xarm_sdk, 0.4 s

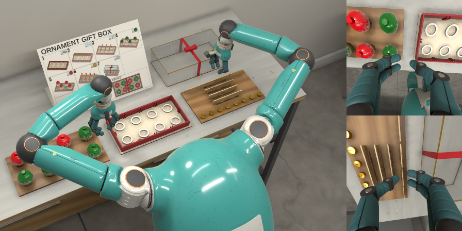R 520 -360 107, 10 0 -99, 99 0 10, 16, tips 0 -19 145, 12 14 146, -12 14 146. L 413 196 134, 0 2 -100, 0 -100 -2, 18, tips 0 20 144, 12 -15 145, -12 -15 145. Base. Camera -585 524 1543, 53 -33 -79, -47 -88 5
right.set_servo_cartesian([519.7, -359.8, 106.7, 174.2, -0.1, 90.1])
right.set_gripper_position(108)
right.move_thumb(0.0, -19.2, 144.8)
right.move_index(11.5, 14.0, 146.0)
right.move_middle(-11.5, 14.0, 146.0)
left.set_servo_cartesian([413.1, 196.2, 133.7, -178.8, -0.2, -0.1])
left.set_gripper_position(122)
left.move_thumb(0.0, 20.3, 144.0)
left.move_index(11.5, -14.9, 145.3)
left.move_middle(-11.5, -14.9, 145.3)
base.move(0.0, 0.0, 0.0)

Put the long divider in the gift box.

right.set_servo_cartesian([520.1, -359.7, 86.0, 174.2, -0.1, 90.1])
right.set_gripper_position(63)
right.move_thumb(0.0, -13.3, 144.2)
right.move_index(11.5, 10.5, 145.8)
right.move_middle(-11.5, 10.5, 145.8)
left.set_servo_cartesian([407.9, 227.6, 119.1, -178.5, -0.2, 0.0])
left.set_gripper_position(156)
left.move_thumb(0.0, 21.1, 144.9)
left.move_index(11.5, -19.5, 146.2)
left.move_middle(-11.5, -19.5, 146.2)
base.move(-0.1, 0.1, 0.0)
